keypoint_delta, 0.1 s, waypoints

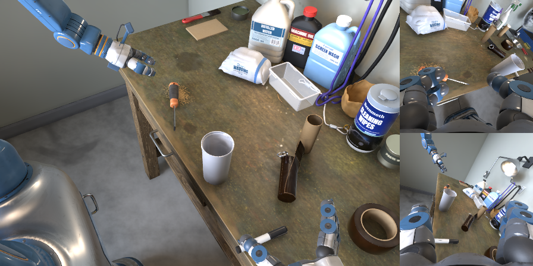R 145 508 224, -17 7 98, 89 -41 18, 115, tips 0 -72 116, 15 70 117, -15 70 117. L -147 595 750, 86 50 -7, 19 -45 -87, 61, tips 0 43 113, 15 -41 113, -15 -41 113. Camera 779, 0 76 65, 100 0 0

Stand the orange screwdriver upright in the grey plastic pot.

R500500500 L521498511491536530459539492t500495497i500505498m500505498
